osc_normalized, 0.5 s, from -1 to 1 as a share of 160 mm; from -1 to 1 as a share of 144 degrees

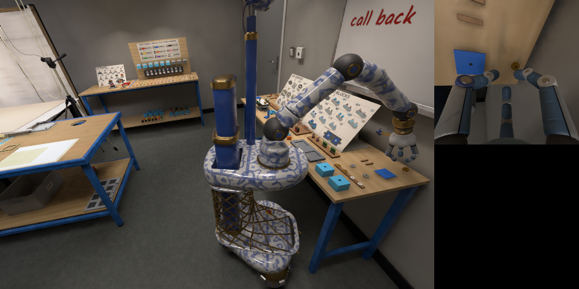R 639 97 804, 31 4 -95, 94 10 32, 31, tips 0 -23 147, 21 12 146, -20 12 146. Base. Camera -1 -765 1392, -23 82 -53, 97 22 -9

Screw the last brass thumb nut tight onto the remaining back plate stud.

[0.220, 0.063, -0.148, 0.023, 0.003, -0.059, 0.56, 0.000, 0.000, 0.000, 0.000, 0.000, 0.000, 0.000, 0.000, 0.000, 0.000, 0.000, 0.000]
